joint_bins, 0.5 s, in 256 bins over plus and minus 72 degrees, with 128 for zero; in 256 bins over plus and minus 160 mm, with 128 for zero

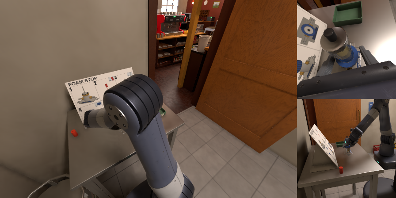R joints -30 28 98 -50 73 -58, 466 49 67, 28 -69 -67, -93 -37 0, 70. Torso joints 403. Camera 18 118 580, 70 -33 -63, -43 -91 0

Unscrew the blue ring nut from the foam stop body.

137 147 96 152 166 151 70 128
